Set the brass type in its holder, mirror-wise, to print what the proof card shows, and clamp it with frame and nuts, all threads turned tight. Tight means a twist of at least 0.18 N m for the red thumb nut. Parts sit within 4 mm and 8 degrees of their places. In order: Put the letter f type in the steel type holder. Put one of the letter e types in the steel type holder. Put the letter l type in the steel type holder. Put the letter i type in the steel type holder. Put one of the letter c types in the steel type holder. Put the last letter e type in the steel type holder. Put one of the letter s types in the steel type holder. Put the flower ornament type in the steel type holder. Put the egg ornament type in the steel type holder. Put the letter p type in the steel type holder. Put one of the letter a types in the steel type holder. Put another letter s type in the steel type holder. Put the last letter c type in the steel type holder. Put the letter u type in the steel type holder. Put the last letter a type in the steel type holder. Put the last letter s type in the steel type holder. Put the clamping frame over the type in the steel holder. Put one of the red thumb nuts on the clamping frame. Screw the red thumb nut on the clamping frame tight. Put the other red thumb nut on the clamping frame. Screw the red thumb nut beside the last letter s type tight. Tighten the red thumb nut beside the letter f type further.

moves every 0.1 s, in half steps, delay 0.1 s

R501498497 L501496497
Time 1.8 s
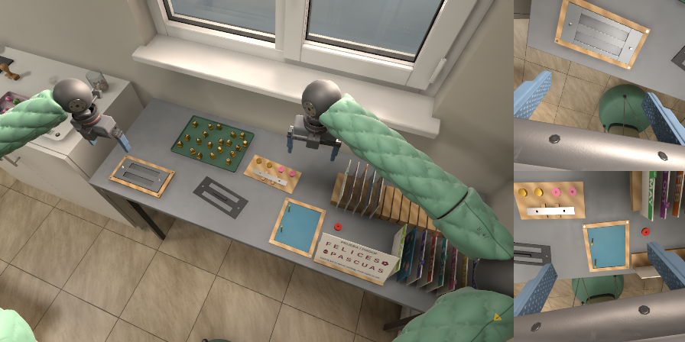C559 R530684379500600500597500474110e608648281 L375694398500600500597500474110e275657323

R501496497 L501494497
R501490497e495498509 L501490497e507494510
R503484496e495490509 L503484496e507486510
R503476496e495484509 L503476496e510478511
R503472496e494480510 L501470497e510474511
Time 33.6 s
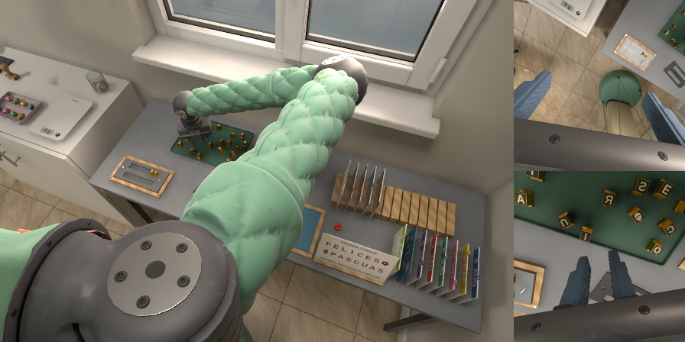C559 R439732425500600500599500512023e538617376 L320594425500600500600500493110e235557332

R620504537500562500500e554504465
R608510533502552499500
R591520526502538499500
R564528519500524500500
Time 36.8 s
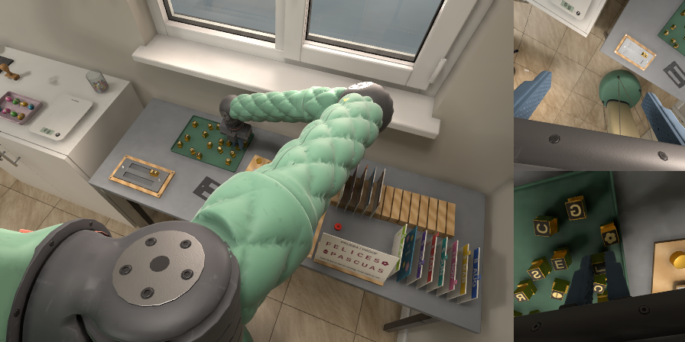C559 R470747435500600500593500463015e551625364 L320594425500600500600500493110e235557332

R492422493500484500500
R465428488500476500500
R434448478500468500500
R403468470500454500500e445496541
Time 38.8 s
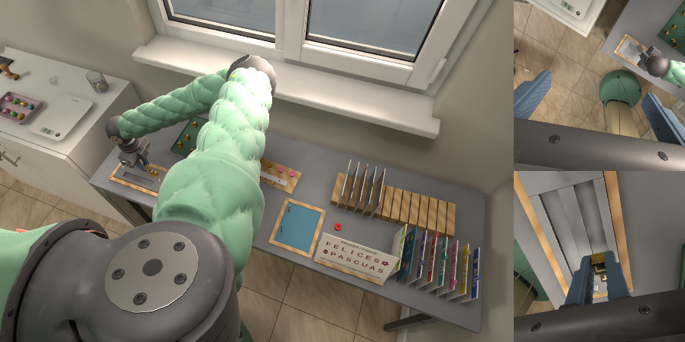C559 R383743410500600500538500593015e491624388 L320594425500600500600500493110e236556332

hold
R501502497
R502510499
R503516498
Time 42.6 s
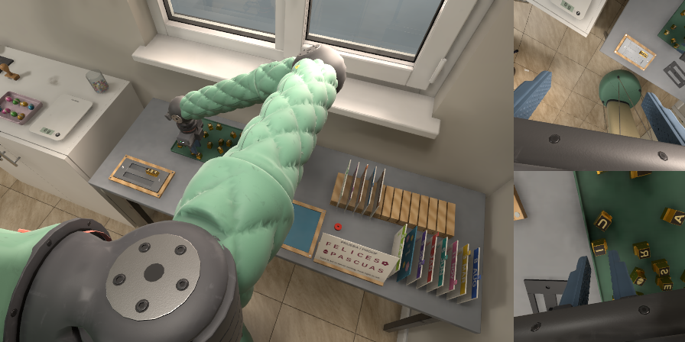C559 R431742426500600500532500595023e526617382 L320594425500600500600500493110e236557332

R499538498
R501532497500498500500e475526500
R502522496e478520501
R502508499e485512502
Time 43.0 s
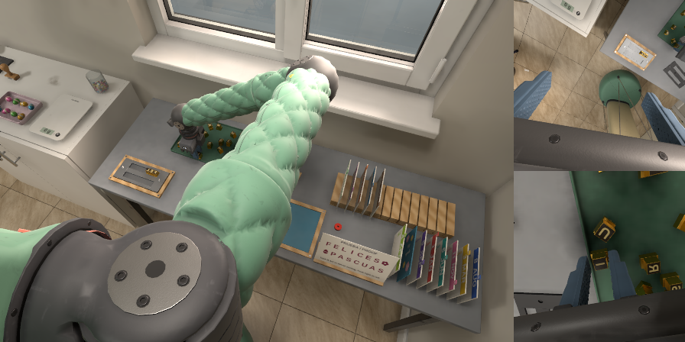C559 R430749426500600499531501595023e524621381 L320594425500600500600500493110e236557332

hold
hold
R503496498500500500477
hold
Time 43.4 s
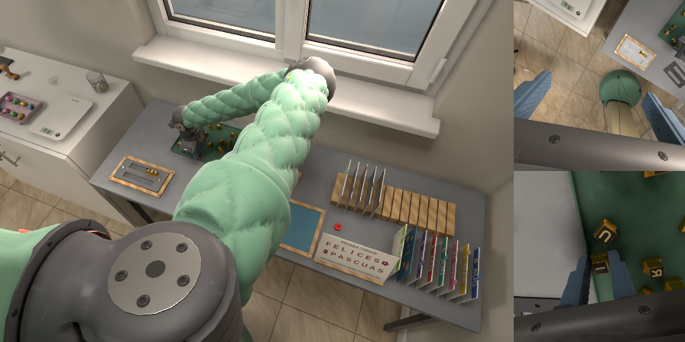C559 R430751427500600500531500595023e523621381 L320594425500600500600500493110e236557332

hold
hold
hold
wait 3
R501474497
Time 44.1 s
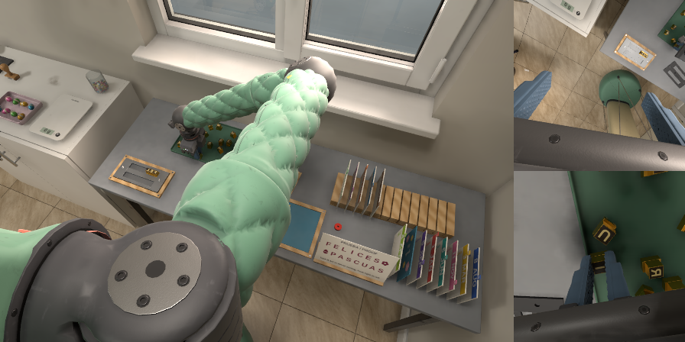C559 R431751427500600499531501595015e523621381 L320594425500600500600500493110e236557332

R501450497
R500432500
R497426495500502500500e505464509
R481432490e491470512
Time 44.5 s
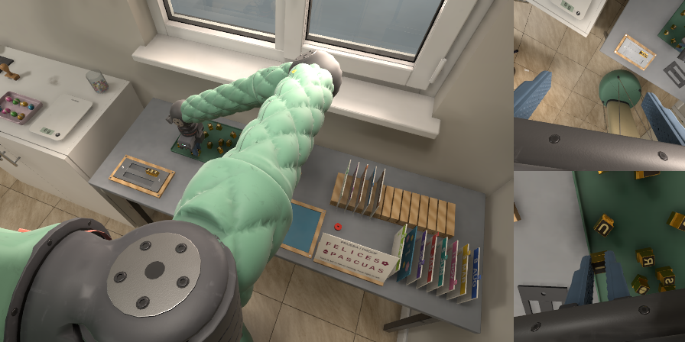C559 R430743427500600500531500595015e526617382 L320594425500600500600500493110e236557332

R459448484500502500500e472482516
R429466476500502500500e447500521
R404474469500504500500e427510525
R390486464500504500500e413520524
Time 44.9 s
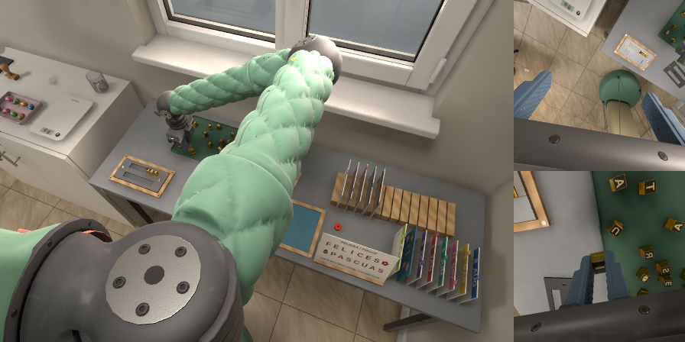C559 R421731424500600500532500595015e523610385 L320594425500600500600500493110e235556332

R384494462500504500500e404526522
R386504461501504502500e400532518
R389514462501504502500e399538512
R406528468500504500500
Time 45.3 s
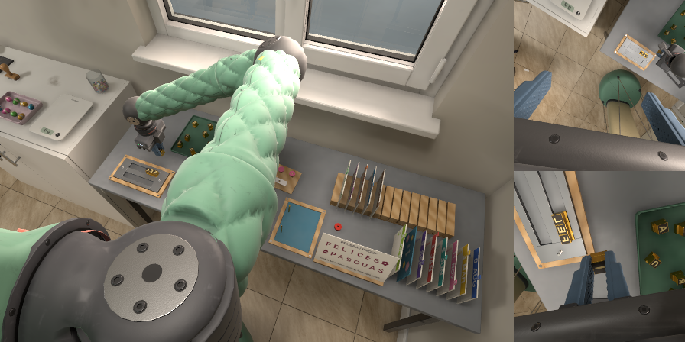C559 R397731416500600500535500594015e505614389 L319594425500600500600500493110e236557332

R425542474500504500500
R456548484
R482540492
R498522497
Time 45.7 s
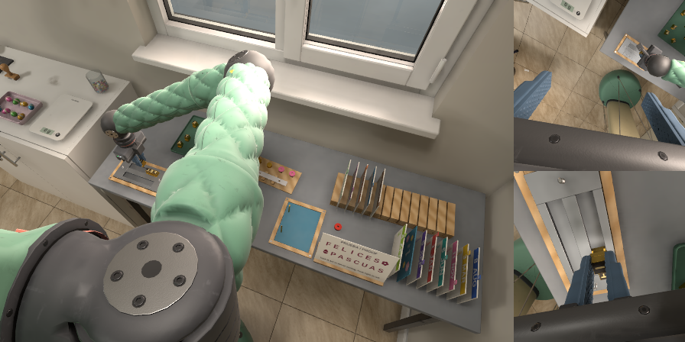C559 R380739411500600499538500593015e490623389 L319594425500600500600500493110e236556332

hold
hold
hold
R501502497
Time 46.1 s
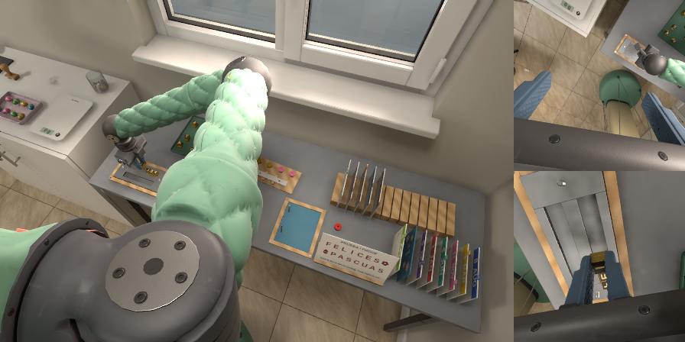C559 R380742411500600500538500593015e489625388 L320594425500600500600500493110e236556332

R501510497
R502516499e480514497
R503520498
R503518498
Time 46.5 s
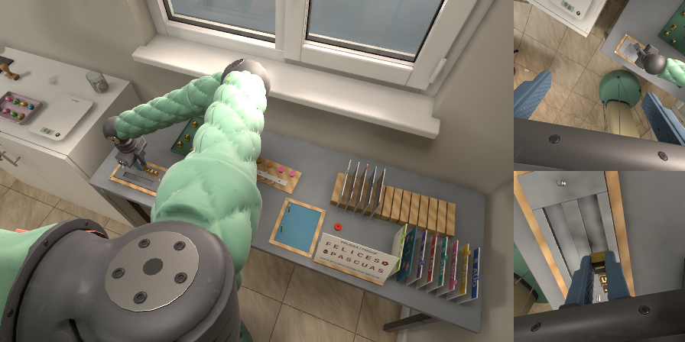C559 R380745411500600500538500593015e487626388 L319594425500600500600500493110e236556332

R503514498
R503512498
R504510495
hold
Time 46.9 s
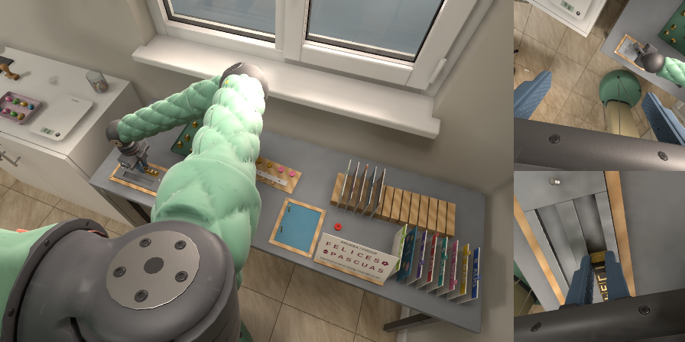C559 R380749411500600499538500593015e487629387 L320594425500600500600500493110e236557332

R503498498
hold
hold
hold
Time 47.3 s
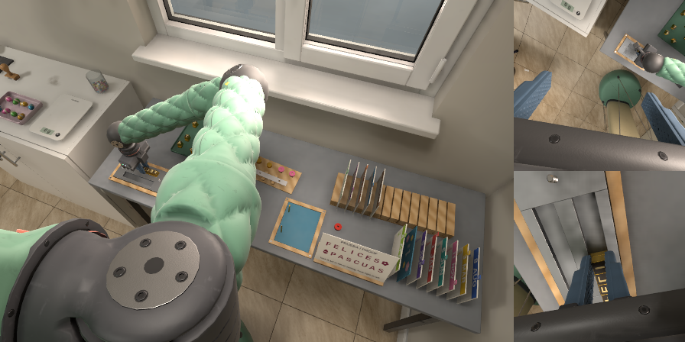C559 R380750411500600500538500593015e487629387 L320594425500600500600500493110e236557332

R502498499500500500510
R502498499500500500508
hold
hold
R501482497
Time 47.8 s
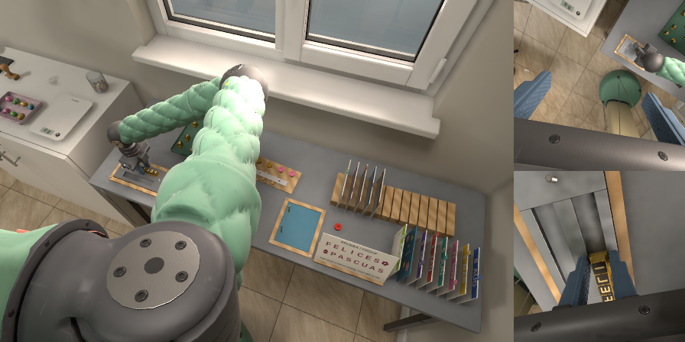C559 R380750411500600499538501593023e487629387 L320594425500600500600500493110e236557332

R501458497
R506440499502498499500e506468510
R511432499500492500500e510460513
R532438505500484500500e527460510
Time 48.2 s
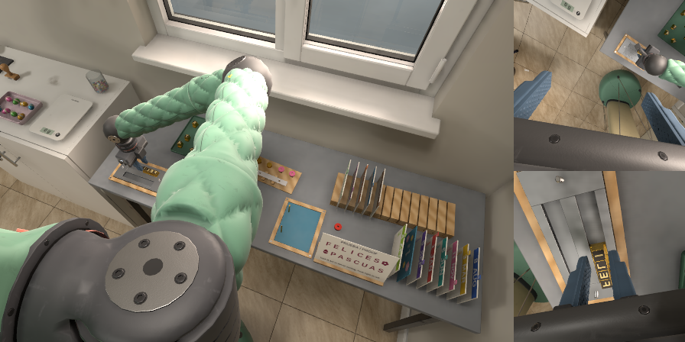C559 R381741411500600500536500593023e489625388 L320594425500600500600500493110e236556332

R568454510500476500500e553464504
R601468516500466500500e577464498
R620482521500458500500e585468491
R628492523500452500500e584470486
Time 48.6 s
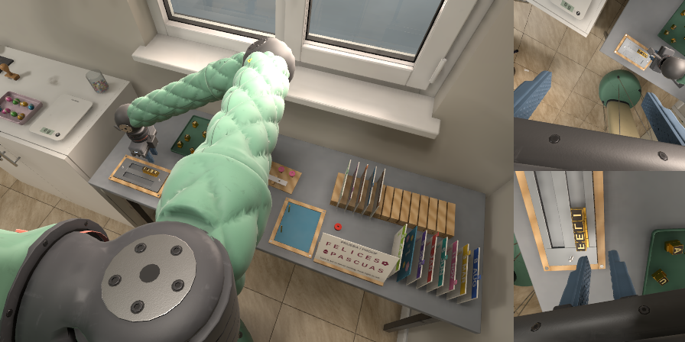C559 R397732414500600500516500599023e502615390 L320594425500600500600500493110e236556332

R633496523500448500500e582472483
R632498522498446501500e580474480
R633496523499446498500e578474476
R631498524500448500500e575476474
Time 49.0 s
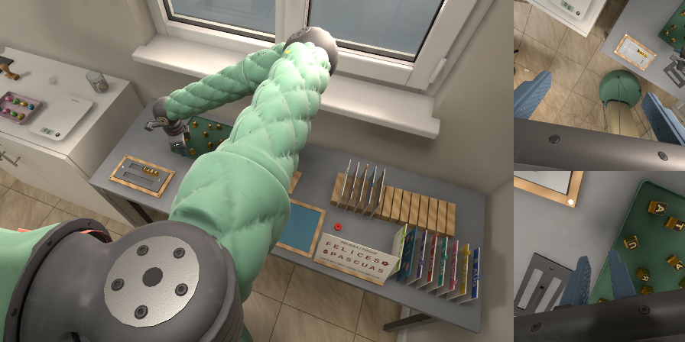C559 R425732419499600500478500597023e523607386 L320594425500600500600500493110e236557332

R636500524500450500500e574480469
R630506523500454500500e566486470
R621514519500462500500e553496472
R594524516500474500500
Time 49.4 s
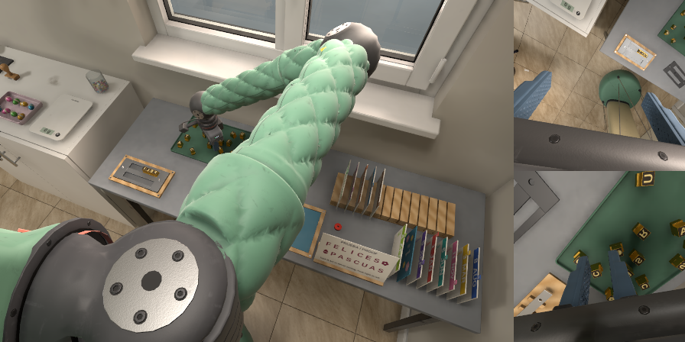C559 R452733425500600500445500584023e540601379 L320594425500600500600500493110e235557332

R562532511500486500500
R530528504502494499500
hold
hold
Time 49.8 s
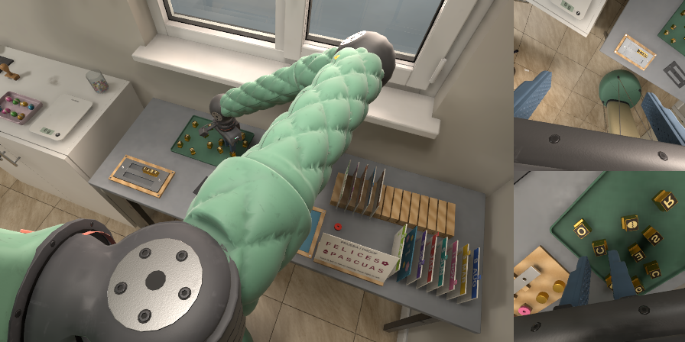C559 R464739427500600500438500578023e547602375 L320594425500600500600500493110e235557331

R501498497500500500500
hold
hold
R502512499
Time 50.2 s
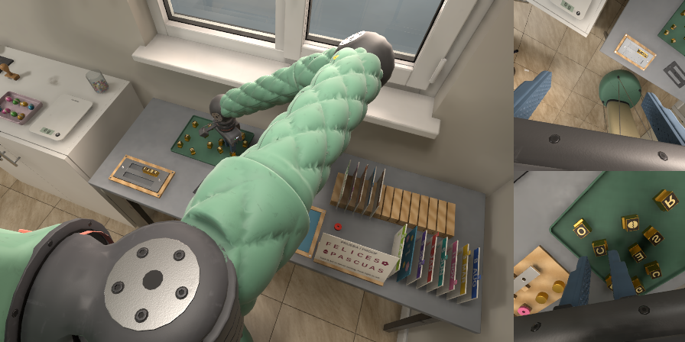C559 R464740427500600500438500578023e547603374 L320594425500600500600500493110e235557332

R502528499
R501538497500502500500
R501540497e471532510
R501534497
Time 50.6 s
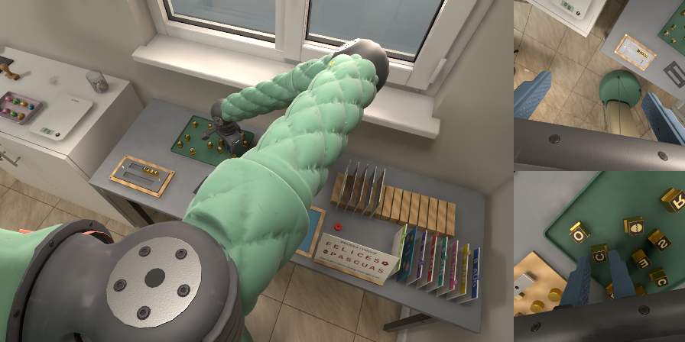C559 R464746427500600500438500579023e545607375 L320594425500600500600500493110e235557332

R502522499
hold
hold
R501498497500500500477
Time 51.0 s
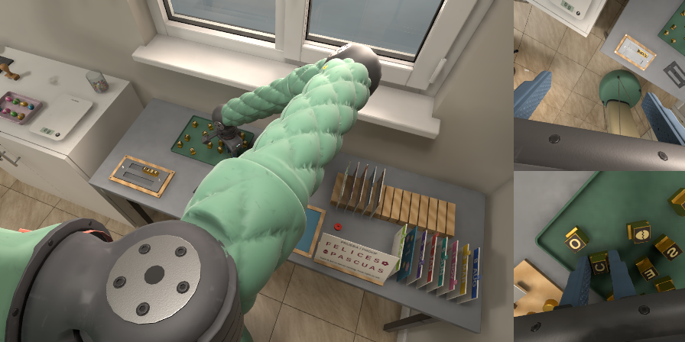C559 R464751427500600500438500579023e543610375 L320594425500600500600500493110e235557332

hold
R501498497
hold
hold
hold
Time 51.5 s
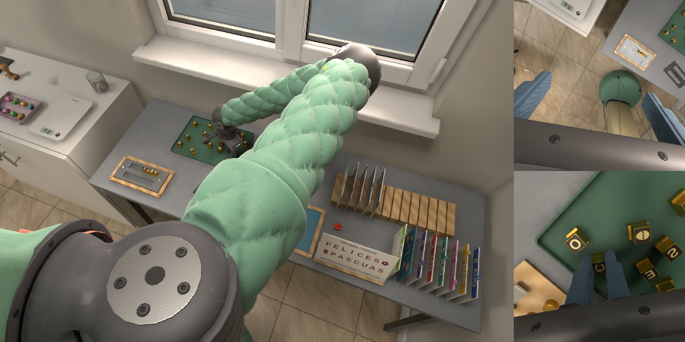C559 R464751427500600500438500579015e542610375 L320594425500600500600500493110e235557332

R501472497
R501446497
R499426498500504500500
R494422497500510500500e506460506
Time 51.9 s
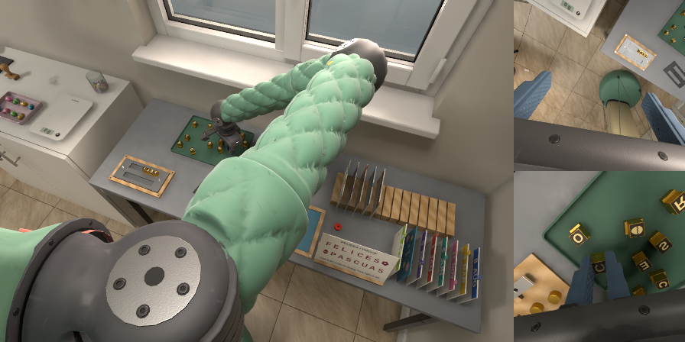C559 R464744427500600500438500579015e544607375 L320594425500600500600500493110e235557332

R467432494500516500500
R438448487500522500500
R402466482500532500500
R382480479500538500500e421522538
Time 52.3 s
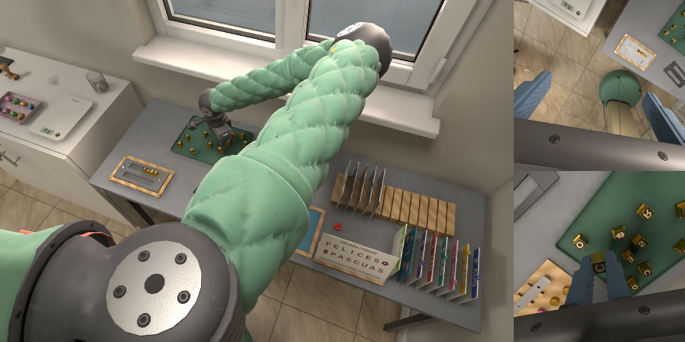C559 R451731425500600500453500588015e542600378 L320594425500600500600500493110e235557331

R373490475500542500500e406528542
R369494476500546500500e403532539
R373498476500548500500e401542533
R373496476501548502500e401540529
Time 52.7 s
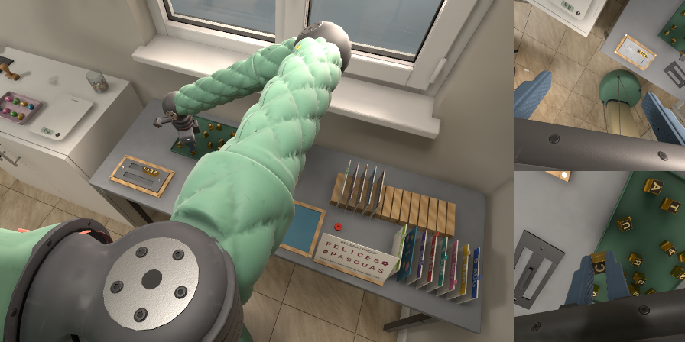C559 R426730421500600500481500598015e528603384 L319594425500600500600500493110e235557332

R373496476501546502500e397542524
R372498477501546502500e390546521
R372504477501544502500e387546516
R377512478500540500500e386548510
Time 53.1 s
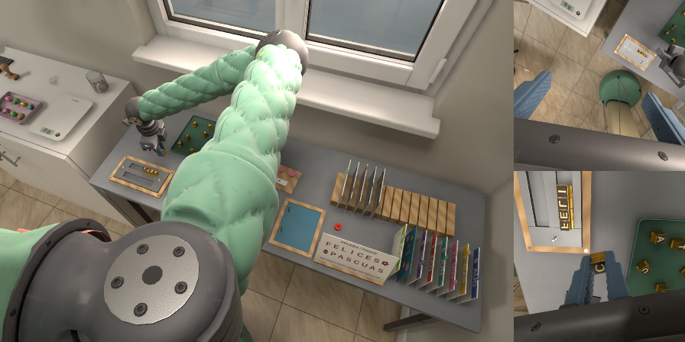C559 R399730416500600500515500599015e508610389 L320594425500600500600500493110e236556332

R393528478500532500500e397554501
R418540485501524502500e412556495
R456548491501514502500
R478544494501508502500
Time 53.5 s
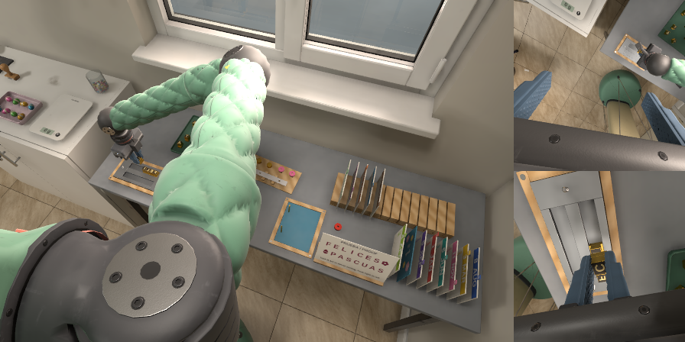C559 R377737413500600499536501593015e488619390 L319594425500600500600500493110e236557332

R498526497
R501506497
hold
hold
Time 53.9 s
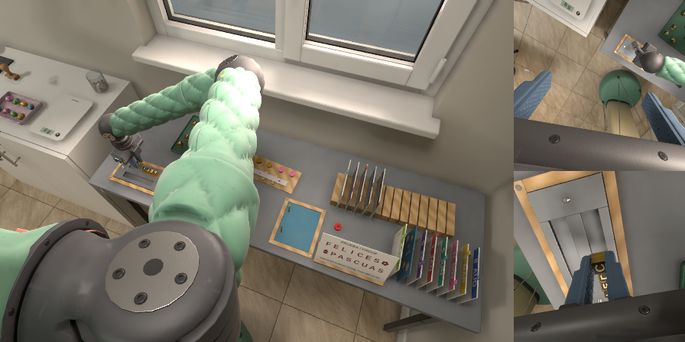C559 R376742413499600500538500593015e485625389 L320594425500600500600500493110e236556332

R499502498
R499510498
R501516497
R503520498
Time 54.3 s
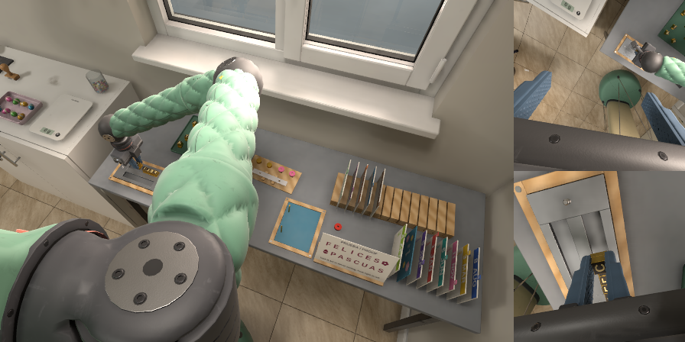C559 R375744413500600500538500593015e484626389 L319594425500600500600500493110e236557332

R505518497
R504514495
R504512495
R504508495
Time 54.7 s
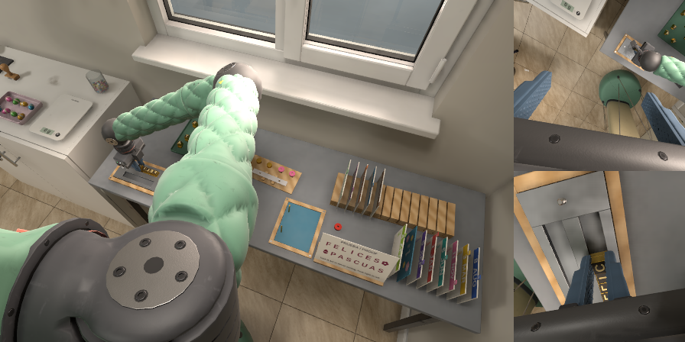C559 R376749412499600500538500593015e483629388 L320594425500600500600500493110e236556332

R503502498
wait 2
R502498499500500500510
R502498499500500500508
hold
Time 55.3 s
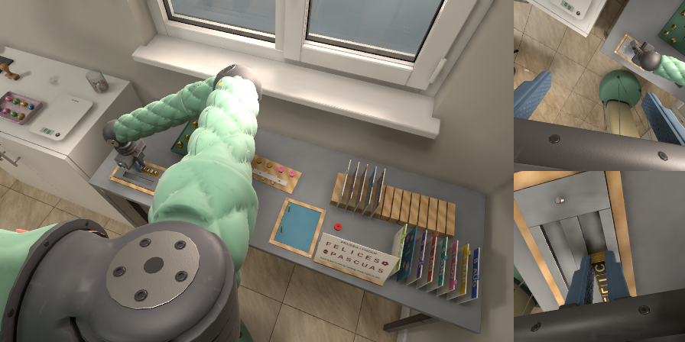C559 R376750412500600500538500593015e483630387 L320594425500600500600500493110e236557332

hold
R501484497e486494503
R502462496
R503444498
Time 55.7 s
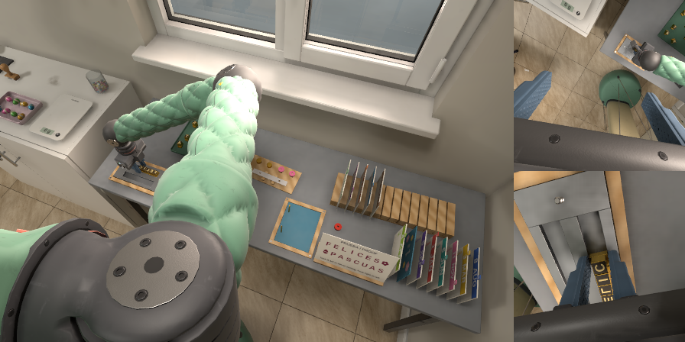C559 R376749412500600500538501593023e483629388 L320594425500600500600500493110e236557332

R508436498
R522436506
R550450515500502500500e536468507
R581466525e552474503
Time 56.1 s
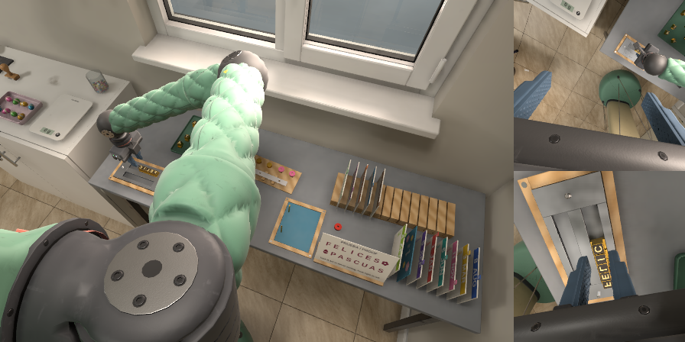C559 R379736413500600500538500593023e491619390 L320594425500600500600500493110e236556332

R606478532500502500500e571478496
R617490535500502500500e579484489
R618494537500504500500
R620496537
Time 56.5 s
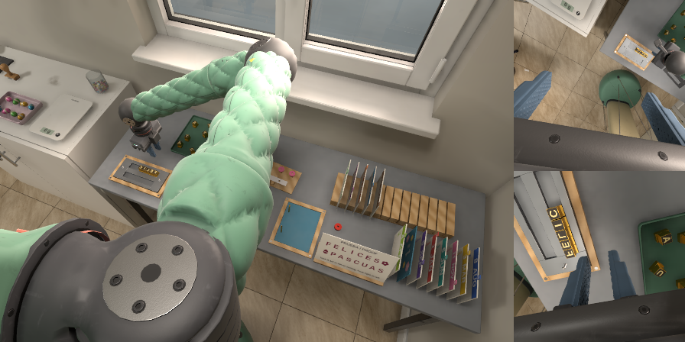C559 R398732420500600500539500592023e505614389 L320594425500600500600500493110e236557332

R621496539499504498500e573492479
R620498537e566490478
R618496537500504500500e563490478
R618500537e561496474
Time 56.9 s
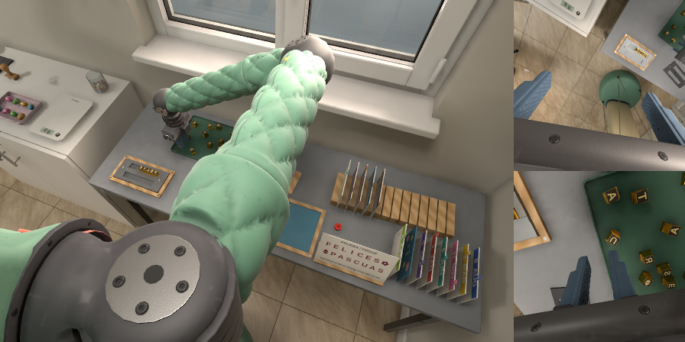C559 R424732428500600500542500591023e523611384 L320594425500600500600500493110e236557332

R620502537e555496476
R614506534500502500500
R602514534500504500500
R578524524
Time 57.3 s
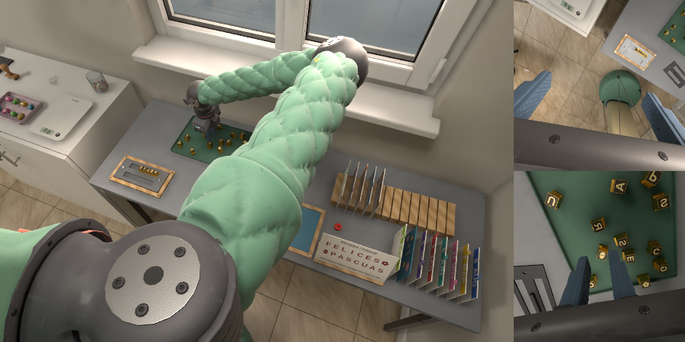C559 R449733437500600500543500590023e538608378 L320594425500600500600500493110e235557332

R549530513
R526526506502500499500
R510510501
hold
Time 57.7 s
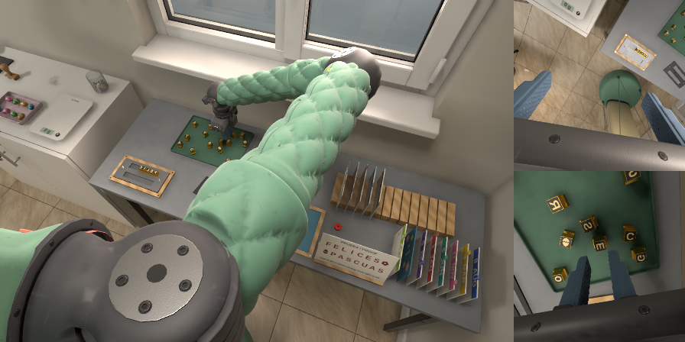C559 R461739441500600500544500590023e543612375 L320594425500600500600500493110e235557331

hold
hold
R502514499e477514508
R502530499
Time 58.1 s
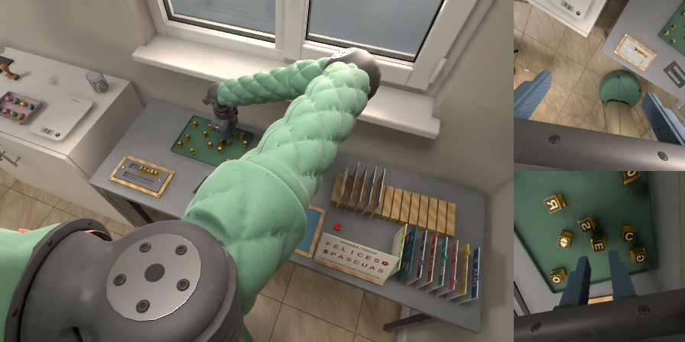C559 R461739441500600500545500590023e543612375 L320594425500600500600500493110e235557332

R501538497
R500540496
R501532497
R501522497
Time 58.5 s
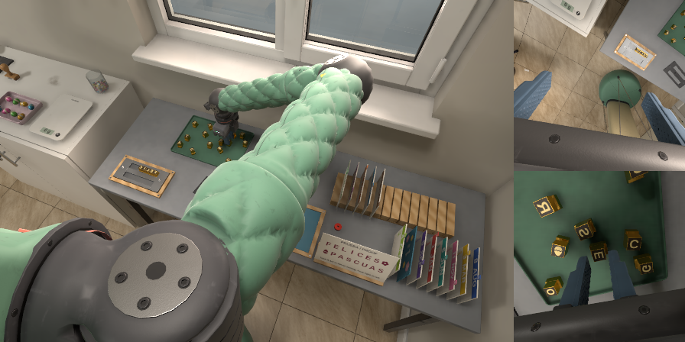C559 R461747441500600500545500590023e540616375 L320594425500600500600500493110e235557332

R503512498
hold
hold
R501496497500498500477
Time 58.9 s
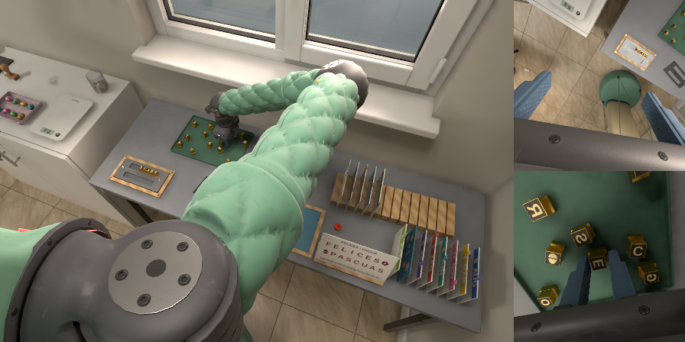C559 R461751441500600500545500590023e539619375 L320594425500600500600500493110e235557332

hold
R501496497500500500500
hold
hold
hold
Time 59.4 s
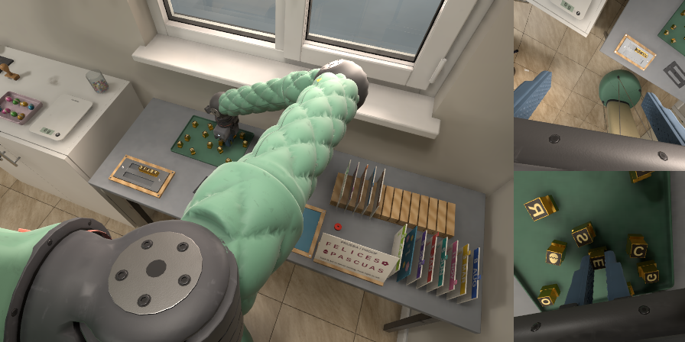C559 R461751441500600500544500590015e538619375 L320594425500600500600500493110e235557332

R502474499e494492506
R502448499500498500500e500474509
R499428498500486500500e507464508
R494424494500472500500e507464508
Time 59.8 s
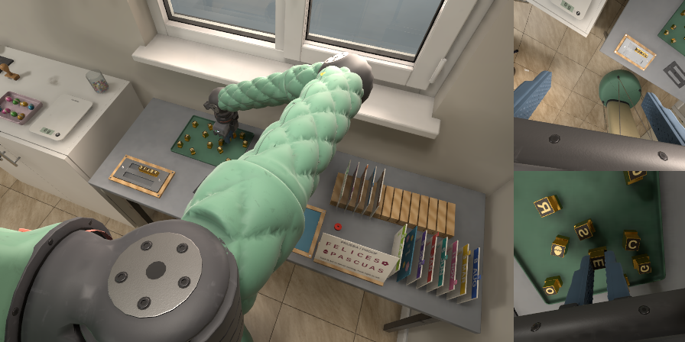C559 R461744441500600500542500591015e540615375 L320594425500600500600500493110e235557332

R475432489500460500500e492470514
R453450483500448500500e474480519
R434468478500440500500e454488528
R427478477500434500500
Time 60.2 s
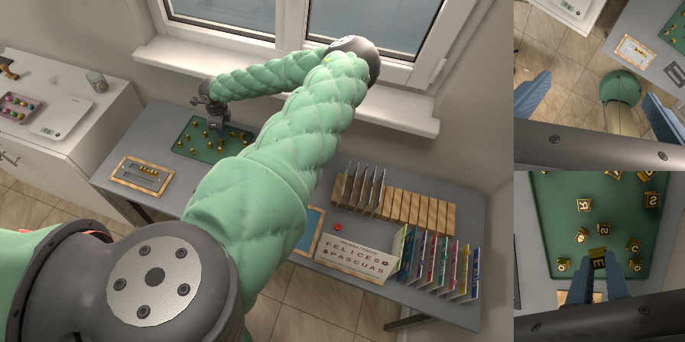C559 R454732439500600500511500599015e541606377 L320594425500600500600500493110e235557331

R424488476498430501500
R430492478498430501500
R434494478500430500500e441504526
R436496477501430502500e440498527
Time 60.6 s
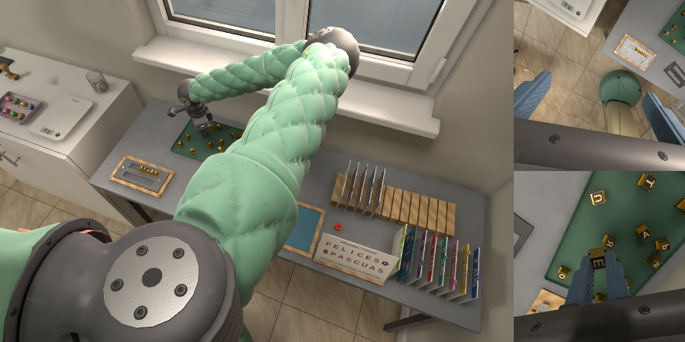C559 R436730434500600500454500589015e530604383 L319594425500600500600500493110e235557332

R436496477501428502500
R437496478500428500500
R437498478500430500500
R439498477500430500500e439506519
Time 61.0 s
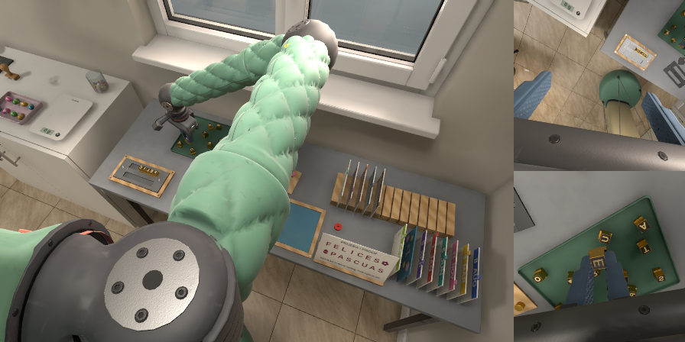C559 R424729430500600500419500558015e522603387 L320594425500600500600500493110e236557332

R439498477500428500500e435506519
R440496479500430500500e438504517
R439498477501430502500e437510515
R438494480501430502500e434510514
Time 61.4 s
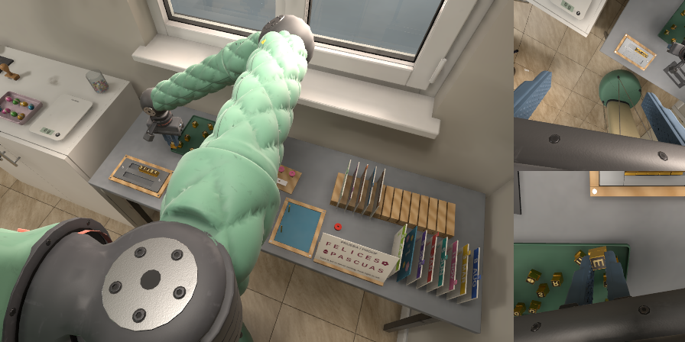C559 R410730426500600500400500510015e510603390 L319594425500600500600500493110e236557332

R435494479500430500500e434510513
R435496479500430500500e431512512
R432498477501428502500e430510510
R429500476501428502500
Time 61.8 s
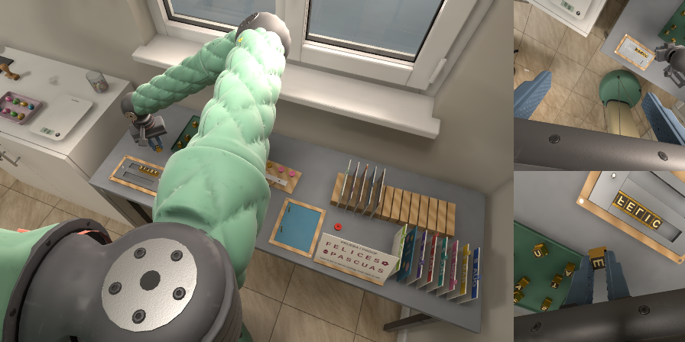C559 R396730422500600500409500458015e498603393 L320594425500600500600500493110e236557332

R426506475500430500500
R422514473500430500500
R431528475500436500500e416538497
R441540478501446502500e421542494
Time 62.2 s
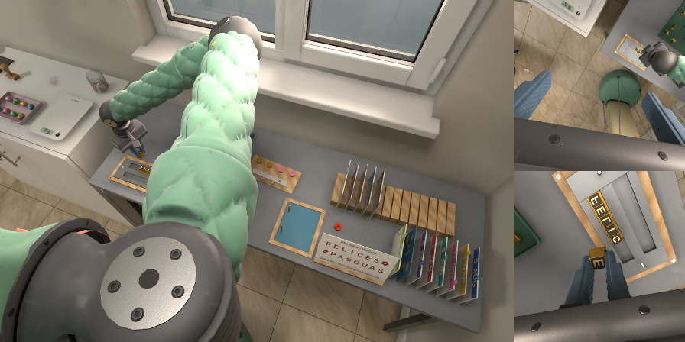C559 R377734416500600500447500415015e480606394 L319594425500600500600500493110e236556332

R463544487501466502500
R482540492501484502500
R497524495500494500500
hold
